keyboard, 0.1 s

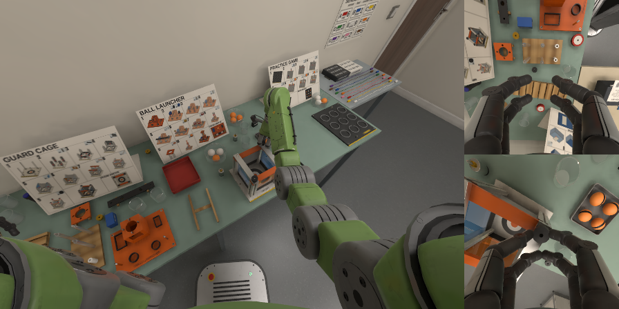R 160 658 537, 0 100 0, 48 0 88, 21, tips 19 -19 147, 18 18 146, -18 6 142, -18 -6 142. L -627 546 86, 1 100 0, 52 0 -86, 30, tips 18 23 146, 18 -23 147, -18 -23 147, -18 23 146. Base. Camera 831, 0 81 58, 100 0 0

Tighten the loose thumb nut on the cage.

R> x15 thumb 0 -2 1 index 0 2 1
